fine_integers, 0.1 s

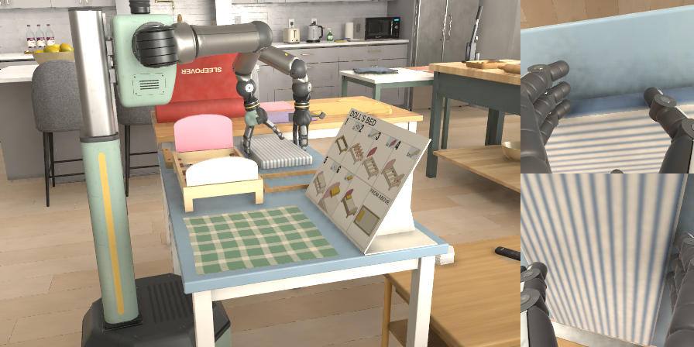R 498 134 56, 28 -2 -96, -96 4 -28, 126, tips 0 -75 145, 23 74 147, 0 74 147, -23 74 147. L 658 125 34, 1 0 -100, -26 -96 0, 77, tips 0 49 145, 23 -46 147, 0 -46 147, -23 -46 146. Base. Camera -83 -1660 534, 28 91 -31, 95 -31 -3
49754,13361,5635,-20305,21154,-3068,12610,0,-7533,14508,2303,7411,14655,0,7405,14658,-2303,7400,14660,65811,12500,3394,31103,-4191,121,7715,0,4850,14482,2303,-4629,14688,0,-4635,14673,-2303,-4618,14647,0,0,0

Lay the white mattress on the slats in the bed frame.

49830,13349,5631,-20295,21154,-3079,12610,0,-7528,14510,2303,7360,14675,0,7360,14675,-2303,7360,14675,65689,12493,3378,31104,-4197,95,7650,0,4750,14482,2303,-4631,14685,0,-4638,14671,-2303,-4670,14644,8,13,4
